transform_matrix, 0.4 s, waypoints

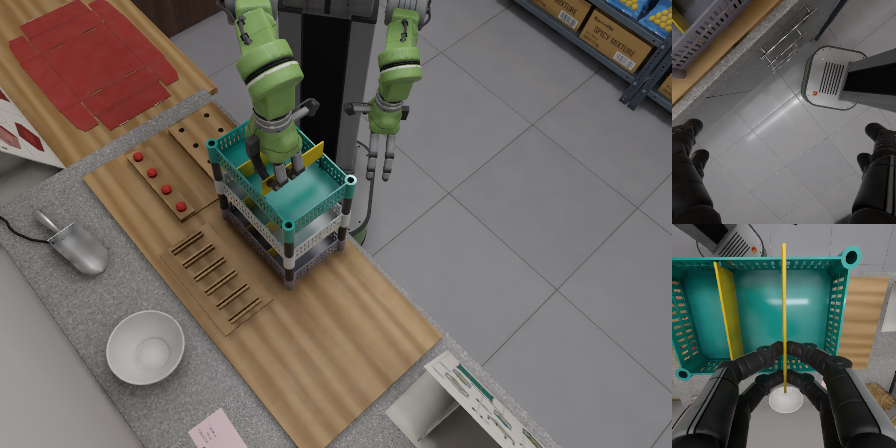R 636 -13 335, 2 1 -100, 65 76 2, 0, tips 18 -5 145, 18 7 146, -18 7 145, -18 -6 145. L 389 167 131, 1 -7 -100, -99 -15 0, 126, tips 18 91 135, 18 -91 135, -18 -92 135, -18 91 135. Base. Camera 1185 105 1184, -48 0 -88, -12 99 6
right matrix: -0.759 0.651 0.020 0.636 0.651 0.759 0.011 -0.013 -0.008 0.021 -1.000 0.335; gripper: 0.000; thumb: 0.018 -0.005 0.145; index: 0.018 0.007 0.146; middle: -0.018 0.007 0.145; ring: -0.018 -0.006 0.145
left matrix: 0.146 -0.989 0.008 0.389 -0.987 -0.146 -0.071 0.167 0.072 0.002 -0.997 0.131; gripper: 0.126; thumb: 0.018 0.091 0.135; index: 0.018 -0.091 0.135; middle: -0.018 -0.092 0.135; ring: -0.018 0.091 0.135
base: 0.000 0.000 0.000

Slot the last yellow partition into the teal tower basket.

right matrix: -0.759 0.650 0.020 0.636 0.651 0.759 0.011 -0.014 -0.008 0.021 -1.000 0.331; thumb: 0.018 0.023 0.127; index: 0.018 -0.032 0.116; middle: -0.018 -0.033 0.117; ring: -0.018 0.031 0.118
left matrix: 0.146 -0.989 0.008 0.389 -0.987 -0.146 -0.070 0.167 0.070 0.002 -0.998 0.131; middle: -0.018 -0.091 0.135
